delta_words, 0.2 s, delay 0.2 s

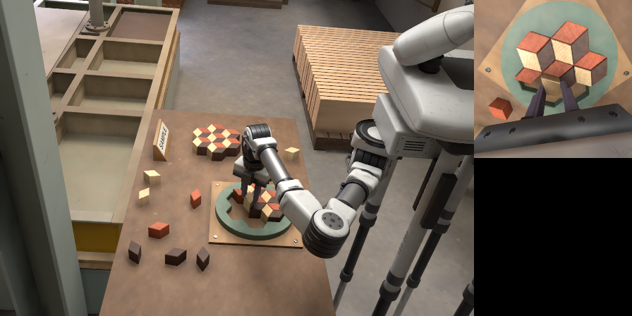R 122 944 1082, 1 100 -1, 87 -1 -50, 30. Base. Camera 1020, 5 59 80, 100 -9 0

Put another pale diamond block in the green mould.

R down 10 tipaway 0 close 29 B500500500
